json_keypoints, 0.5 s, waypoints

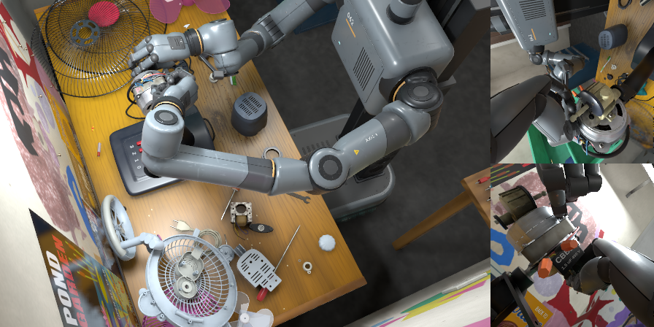R 678 -88 394, 84 -8 -54, 54 18 82, 0, tips 15 43 123, 24 48 124, 6 48 121, -14 43 56. L 625 -5 440, 31 -84 -44, 95 22 23, 0, tips 18 -35 107, 24 -53 109, 6 -44 75, -13 -40 67. Base. Camera 676 587 1384, -16 -35 -93, -94 33 4
{"right": {"points": [577.1, -78.9, 458.9, 672.3, -89.9, 386.0, 683.2, -86.4, 402.4], "thumb": [15.0, 42.8, 122.6], "index": [23.6, 48.4, 124.2], "middle": [5.6, 47.5, 121.3], "ring": [-13.6, 43.2, 56.2]}, "left": {"points": [588.4, 96.4, 492.6, 634.6, -2.7, 442.2, 615.6, -7.1, 437.5], "thumb": [17.7, -35.0, 107.0], "index": [24.5, -52.9, 108.7], "middle": [5.6, -43.5, 74.8], "ring": [-13.1, -40.2, 66.8]}, "base": [0.0, 0.0, 0.000]}

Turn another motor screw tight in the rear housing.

{"right": {"points": [575.6, -78.0, 459.6, 670.9, -89.0, 386.9, 681.8, -85.3, 403.4], "thumb": [20.0, 69.1, 110.3], "index": [21.6, 24.4, 110.8], "middle": [5.6, 39.7, 116.1], "ring": [-13.4, 42.6, 56.5]}, "left": {"points": [565.0, 93.6, 473.2, 630.1, -3.3, 443.7, 615.5, -7.0, 430.5], "thumb": [19.4, -49.4, 100.7], "index": [23.5, -41.5, 100.9], "middle": [5.6, -43.6, 68.7], "ring": [-13.2, -40.3, 60.7]}, "base": [-0.1, 0.0, 0.000]}
